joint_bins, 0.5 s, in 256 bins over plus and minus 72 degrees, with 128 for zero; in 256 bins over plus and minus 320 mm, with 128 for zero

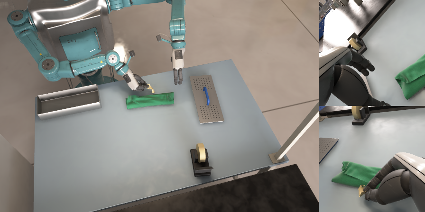R joints 87 -8 -86 78 39 -64 131, 533 231 886, 1 74 -68, 92 -27 -29, 0, tips 9 42 124, 17 49 125, 6 45 63. L joints 130 64 -115 93 94 -53 12, 597 360 974, 0 0 -100, -96 28 0, 72, tips 15 -3 124, 22 -90 126, 4 -91 126. Torso joints 210. Base. Camera 1350 -39 1935, -53 22 -82, 39 92 -1

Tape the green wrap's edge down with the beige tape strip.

127 129 130 119 132 135 119 0 128 128 128 128 128 128 128 128 128 128 128 128 128 128 128 128 193 128 128 128 128 128 128 128 128 128 128 128 128 128
